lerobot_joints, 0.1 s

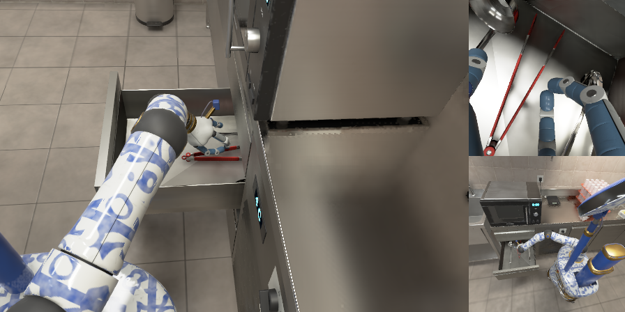R joints -60 77 31 63 -92 61 -143, 368 591 96, 67 10 -73, 5 -99 -9, 51, tips 0 -80 147, 9 5 146, -9 5 147. Torso joints 296. Camera 249 -152 965, 13 62 -77, 99 -12 8
{"j1.pos": -60.4, "j2.pos": 76.7, "j3.pos": 30.8, "j4.pos": 63.5, "j5.pos": -91.6, "j6.pos": 61.1, "j7.pos": -143.3, "grip.pos": 36, "thumb_x.pos": 0.0, "thumb_y.pos": -80.4, "thumb_z.pos": 146.8, "index_x.pos": 8.8, "index_y.pos": 4.8, "index_z.pos": 146.3, "middle_x.pos": -8.8, "middle_y.pos": 5.3, "middle_z.pos": 146.7, "t1.pos": 295.8}

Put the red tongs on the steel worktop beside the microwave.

{"j1.pos": -60.4, "j2.pos": 80.5, "j3.pos": 29.4, "j4.pos": 59.7, "j5.pos": -92.6, "j6.pos": 58.7, "j7.pos": -144.0, "grip.pos": 36, "thumb_x.pos": 0.0, "thumb_y.pos": -80.4, "thumb_z.pos": 146.8, "index_x.pos": 9.0, "index_y.pos": 5.0, "index_z.pos": 146.4, "middle_x.pos": -8.8, "middle_y.pos": 5.4, "middle_z.pos": 146.8, "t1.pos": 295.9}
